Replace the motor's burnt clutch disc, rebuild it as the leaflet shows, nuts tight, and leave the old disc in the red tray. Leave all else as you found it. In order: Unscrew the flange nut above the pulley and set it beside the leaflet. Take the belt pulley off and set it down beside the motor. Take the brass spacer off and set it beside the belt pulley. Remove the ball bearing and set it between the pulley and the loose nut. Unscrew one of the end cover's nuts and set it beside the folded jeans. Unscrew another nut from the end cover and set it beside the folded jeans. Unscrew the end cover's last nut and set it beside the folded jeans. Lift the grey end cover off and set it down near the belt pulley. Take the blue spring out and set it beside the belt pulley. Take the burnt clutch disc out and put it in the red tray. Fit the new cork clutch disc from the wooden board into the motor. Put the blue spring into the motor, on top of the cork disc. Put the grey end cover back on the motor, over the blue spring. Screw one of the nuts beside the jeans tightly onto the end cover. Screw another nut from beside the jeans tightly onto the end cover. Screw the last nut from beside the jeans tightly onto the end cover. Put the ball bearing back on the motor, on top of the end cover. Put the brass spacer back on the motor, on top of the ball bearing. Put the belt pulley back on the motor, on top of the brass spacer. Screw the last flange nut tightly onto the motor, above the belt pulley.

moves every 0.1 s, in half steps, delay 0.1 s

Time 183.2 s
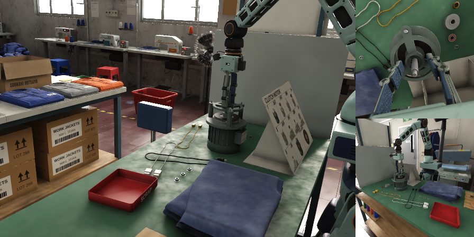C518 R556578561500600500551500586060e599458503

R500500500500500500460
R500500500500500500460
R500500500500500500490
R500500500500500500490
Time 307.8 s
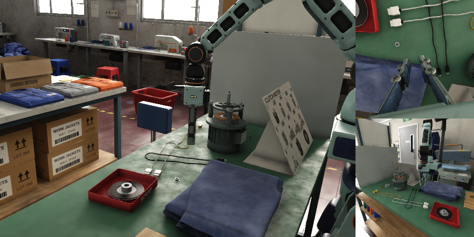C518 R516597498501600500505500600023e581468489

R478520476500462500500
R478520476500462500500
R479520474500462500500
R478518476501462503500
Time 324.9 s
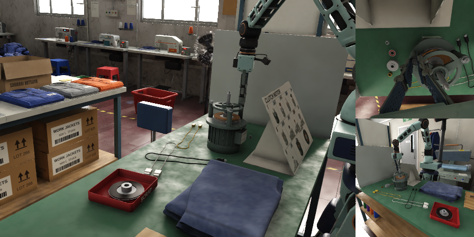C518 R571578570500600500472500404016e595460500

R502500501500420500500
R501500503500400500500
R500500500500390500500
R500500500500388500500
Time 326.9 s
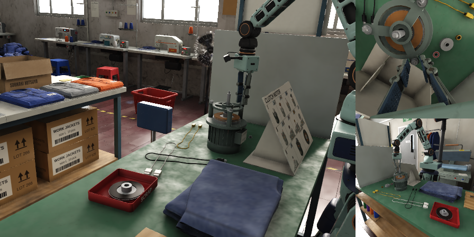C518 R571578570500600500455500589028e618455517

R500500500500390500500
R500500500500390500500
R500500500500388500500
R500500500498396499472
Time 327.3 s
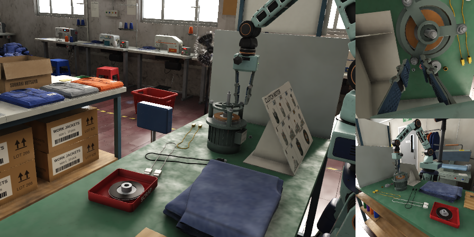C518 R571578570500600500404500527028e623456520

R500500500500434500500
R499500502500476500500
R500500500
hold
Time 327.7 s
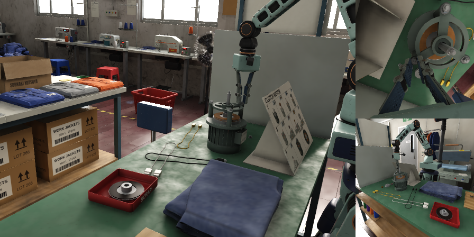C518 R572578570500600500403500477015e625457523

hold
hold
hold
R498500499502546501500
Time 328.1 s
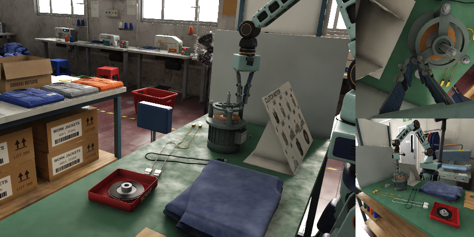C518 R572578570500600500403500476014e625457523

R498500499502590501500
R498500499500608500500
R498500499500608500500
R498500499500606500500
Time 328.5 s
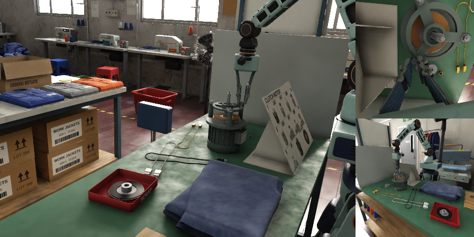C518 R572578570500600500404500529014e622456520

R496500498500606500500
R496500498500608500500
R496500500502608501500
R496500500502608501500
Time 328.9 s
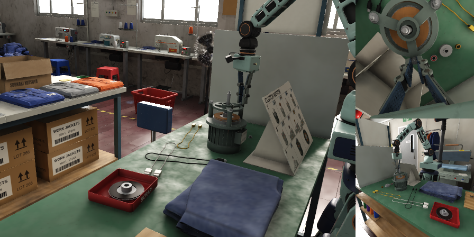C518 R572578570501600500454500589014e618455517

R496500500501608503500
R496500500501608503500
R496500500500608500500
R496500500500608500500
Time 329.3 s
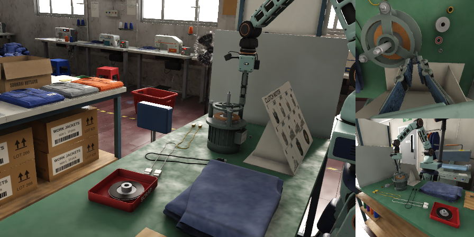C518 R572578570500600500533500595014e614455513

R495502502502608501500
R495502502502608501500
R496502503502608501500
R496502503500610500500
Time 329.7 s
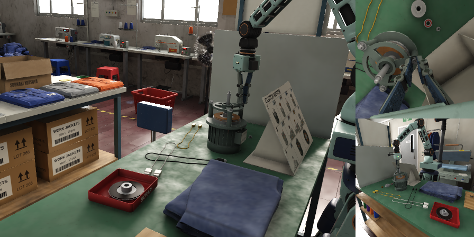C518 R572578570500600500590500543014e610455510

R497502501500610500500
R497502501502608501500
R497502501502608501500
R497502501500608500500
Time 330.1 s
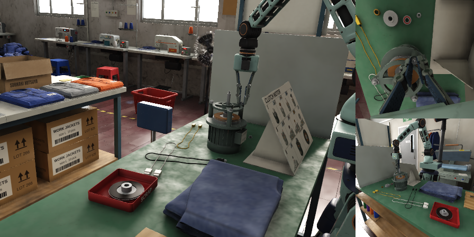C518 R572578570500600500593500464014e605456507

R497502501500608500500e467510480
R497502501500608500500
R498502499501608498500
R498502499500606500500
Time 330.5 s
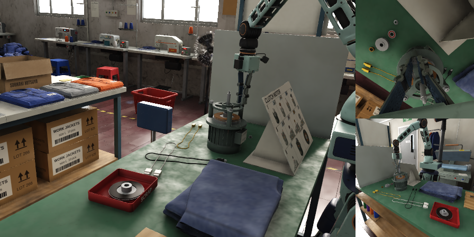C518 R572578570500600500538500407014e599458503

R498502499500600500500
R498502499500562500500
R499500497500518500514
R499500497500478500500
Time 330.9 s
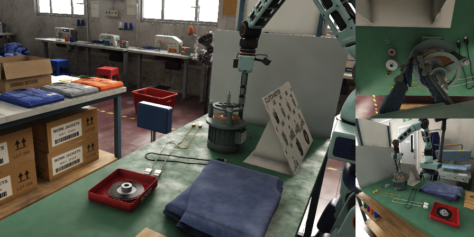C518 R572578570500600500473500404014e595460499

R501500498500448500500
R502500501500420500500
R499500502500400500500
R499500502500392500500
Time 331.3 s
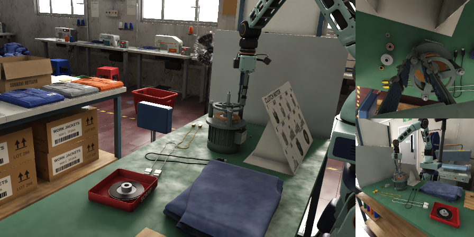C518 R571578570500600500507500400028e597459501

R500500500500390500500
R502498501500390500500
R502500501500388500500
R500500500500388500500
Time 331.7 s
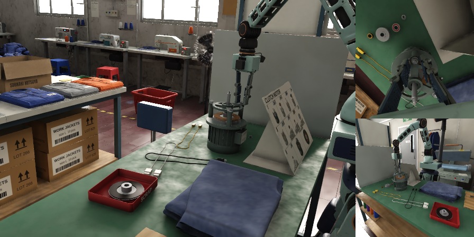C518 R571578570500600500578500437028e603457505

R500500500500390500500
R500500500500390500500
R500500500500388500500
R500500500500390500500
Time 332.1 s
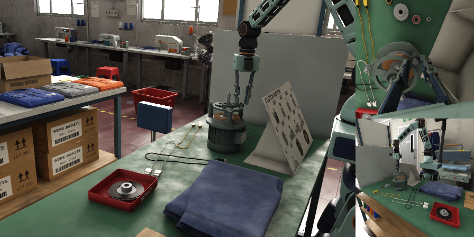C518 R571578570500600500599500516028e608456509

R500500500500390500500
R502500501500388500500
R502500501500388500500
R500500500500390500500
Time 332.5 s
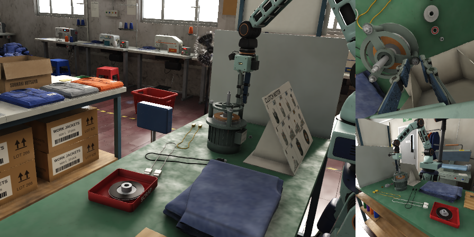C518 R571578570500600500554500584028e612455512

R498500499500388500500
R499500502500388500500
R502500501500390500500
R500500500500388500500
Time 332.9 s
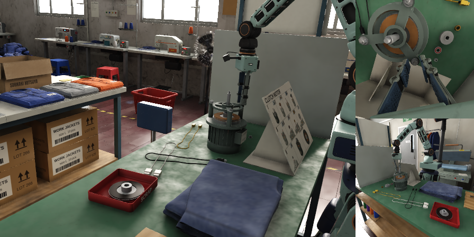C518 R571578570500600500475500597028e617455516

R500500500500390500500
R500500500501390498500
R500500500501388498500
R500502500498388499500
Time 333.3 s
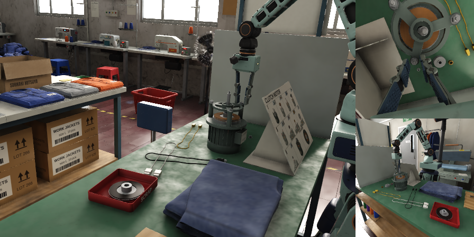C518 R571578570500600500411500546028e621456519

R502502501498398499472
R502500501500434500500
hold
R498500499500496500500
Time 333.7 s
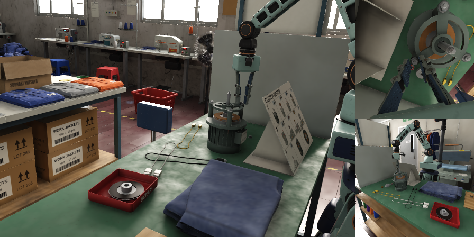C518 R572578570500600500402500478019e625457523

hold
hold
hold
hold
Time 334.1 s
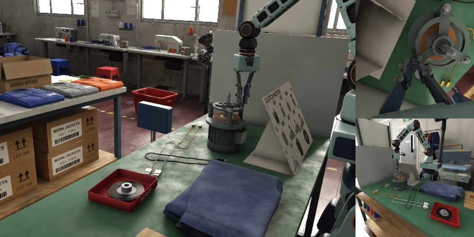C518 R572578570500600500403500477014e625457523

R500500500500544500500
R498500499499586502500
R498500499502602501500
R498500499502602501500
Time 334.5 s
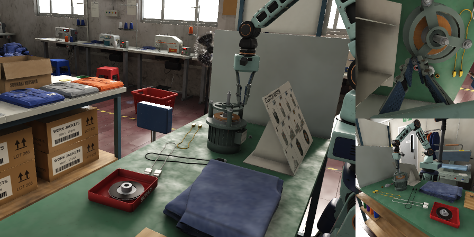C518 R572578570500600500401500517014e623456521

R498500499500604500500
R497500501499604502500
R497500501500602500500
R496500500500604500500
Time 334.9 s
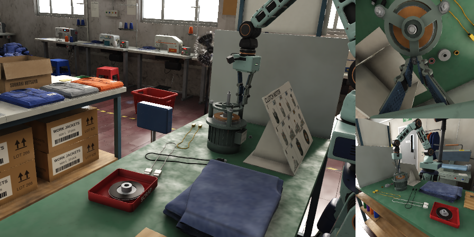C518 R572578570500600500442500581014e619455518

R496500500502604501500
R496500500502602501500
R496500500502602501500
R496500500502602501500
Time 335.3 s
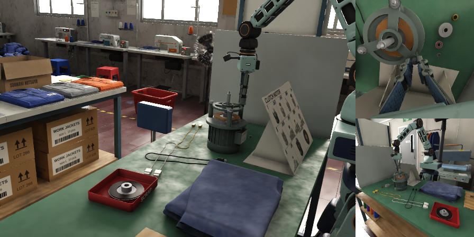C518 R572579570500600500515500599014e615455515

R496500500502602501500
R496500500500602500500
R496502500500602500500
R497502501502602501500
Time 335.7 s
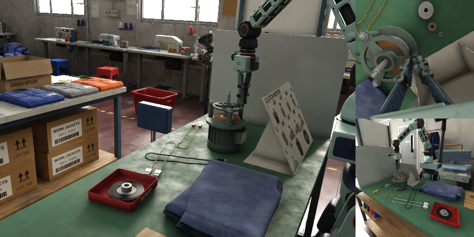C518 R572579570501600500580500560014e611455511

R497502501502602501500
R497502501500602500500
R497502501500604500500
R497502501502598501500
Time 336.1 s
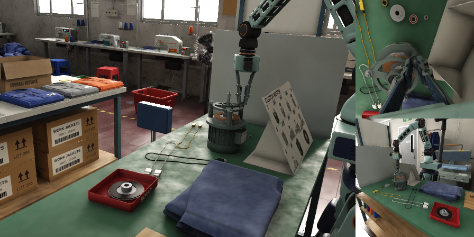C518 R572579570500600500599500487014e607456508

R497502501502576501500
R497502501500552500500
R497502501500542500500
R497502501500538500500
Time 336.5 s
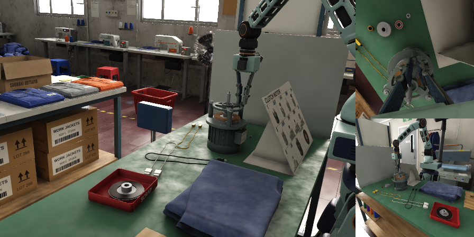C518 R572578570500600500580500440014e603457506

R497502501500538500500
R497502501500540500500
R498502499500540500500
R498502499500540500500
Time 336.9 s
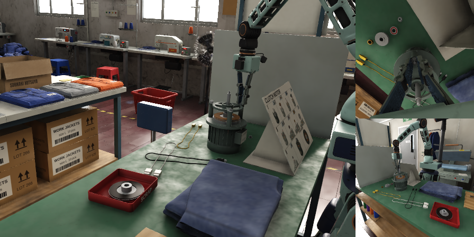C518 R572578570500600500559500419014e601457504

R498502499500540500500
R500502500500540500500
R500502500500540500500
R502502501500540500500
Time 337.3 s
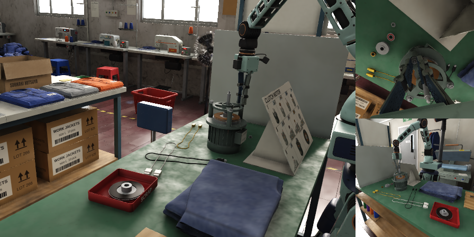C518 R571578570500600500532500405014e599458503

R500502500500538500500
R500502500500540500500
R500502500500540500500
R501502498500538500500
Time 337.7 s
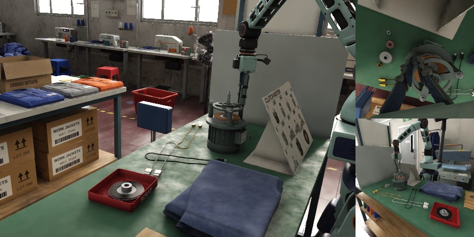C518 R571578570500600500502500400012e597459502

R501502498500538500500
R501502498498540499500
R501502498498542499500
R501502498498538499500
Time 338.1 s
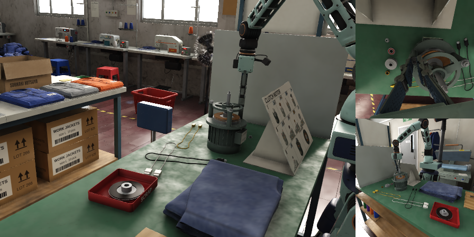C518 R571578570500600500475500403012e595460500

R501502498500524500500
hold
R499502497500504500500
hold
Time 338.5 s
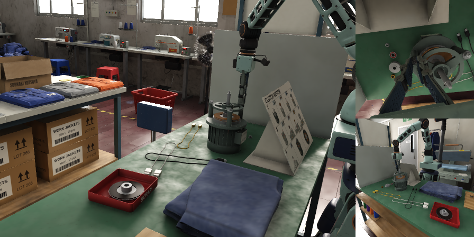C518 R571578570500600500462500408013e594460499

hold
R499502497498502499510
hold
hold
hold
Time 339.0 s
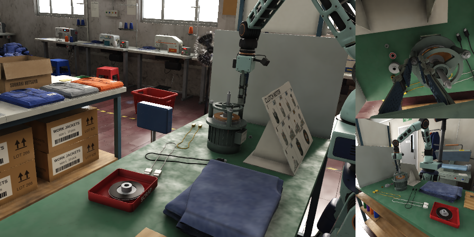C518 R571578570500600500461500408023e594460499

R501496503500500500523
R503472504500498500500
R503446508500492500500
R505456513500480500500
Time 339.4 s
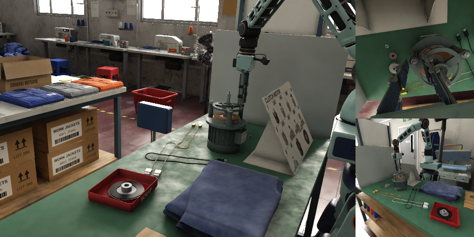C518 R571576570500600500461500408040e595460499

R507482523500468500500
R508498530500462500500
R508500530500462500500
R508500528500462500500
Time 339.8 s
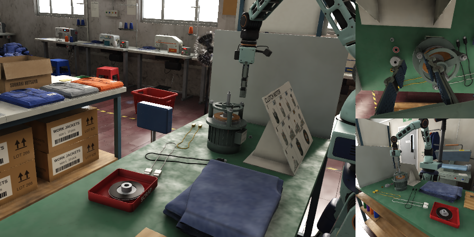C518 R573570575500600500481500402046e598458501

R508500528500462500500
R508500528502462501500
R507502528502462501500
R508504526500462500500
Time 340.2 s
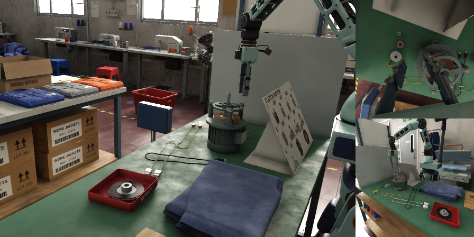C518 R575570581500600500509500400046e599459506

R507508523500462500500
R505510522500462500500
R504510520500462500500
R505514518502462501500
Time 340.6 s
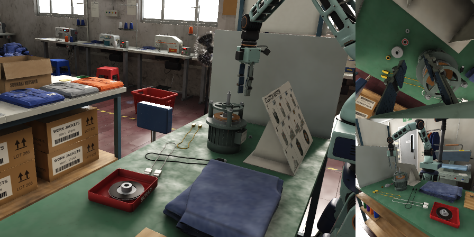C518 R576572586500600500538500407046e600461511

R506516516502462501500
R505520513500462500500
R503522512500462500500
R502524510500462500500
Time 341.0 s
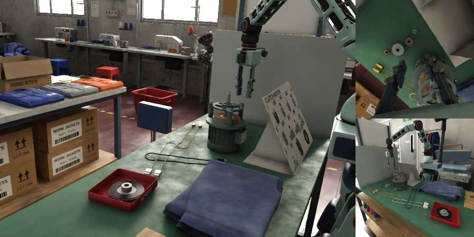C518 R577575589500600500563500422046e601463515

R503524508500462500500
R503526508500462500500
R501528507500462500500
R500530504501462503500
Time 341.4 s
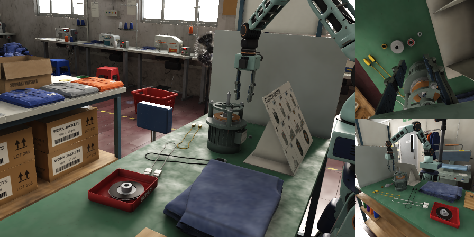C518 R578581591501600500582499443046e601465520

R502530505501462503500
R502530505500462500500
R501528507500462500500
R501528507500462500500
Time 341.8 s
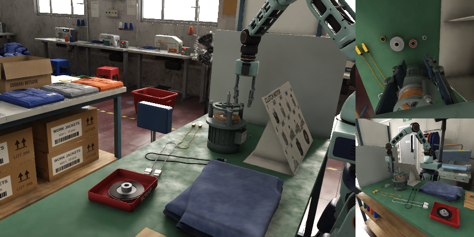C518 R578587592500600500595500469046e602467524

R502528505500462500500
R502530505500462500500
R502530505502462501500
R502528505502462501500
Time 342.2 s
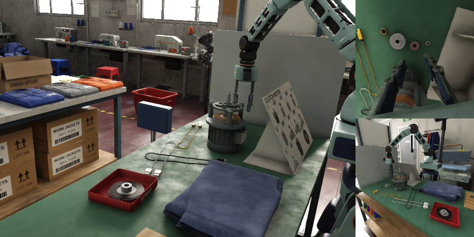C518 R578594594500600500600500498046e603470528

R502528505500462500500
R500530504500462500500
R502530505500462500500
R502530505500462500500
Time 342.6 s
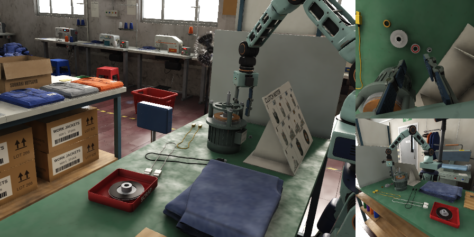C518 R578600595500600500596500526046e604473532

R501528507500462500500
R502528505500462500500
R502528505502462501500
R501530503502462501500
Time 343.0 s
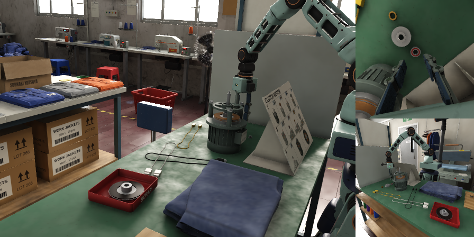C518 R579606596501600500585500553046e605477537

R501530503500462500500
R499530502500462500500
R501528503500464500500
R502524501500468500500
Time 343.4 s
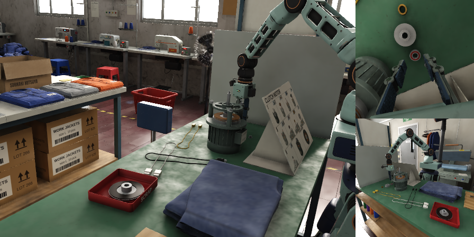C518 R579613597500600500566500575046e607480540

R499516502500476500500
R500510500
hold
hold
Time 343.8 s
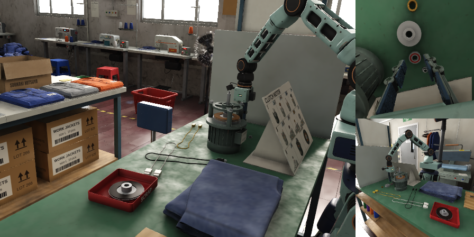C518 R579617597500600500552500586046e607483543

hold
R502518501
R504534502500498500500
R502534501
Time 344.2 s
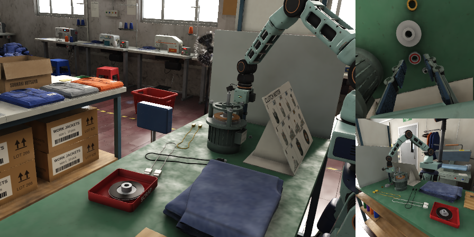C518 R579619597500600500552500585046e607484543

R500522500
R500510500
R500504500
hold
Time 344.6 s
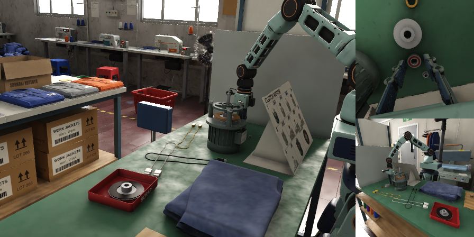C518 R579624597500600500551500586046e606487545

R500500500500500500460
R500500500500500500460
R500500500500500500460
R500500500500500500466
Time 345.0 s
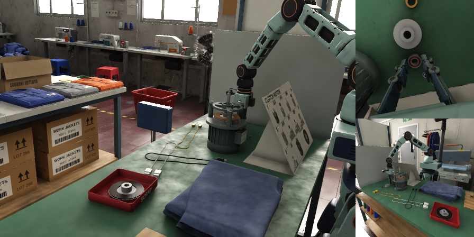C518 R579624597500600500551500586033e606487545

hold
hold
hold
hold
R501470498
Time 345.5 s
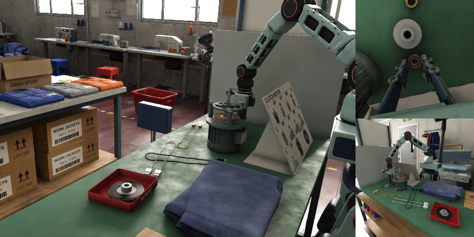C518 R579624597500600500551500586033e606487545

R501438498
R500410500
R500402500
R500398500
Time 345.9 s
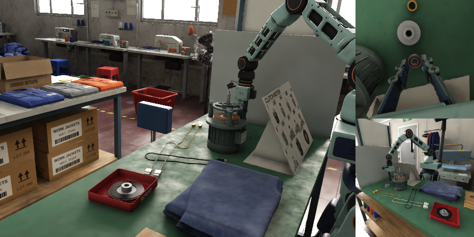C518 R579612597500600501551499586033e609480541

R501398498
R500396500
R500396500
R501398498
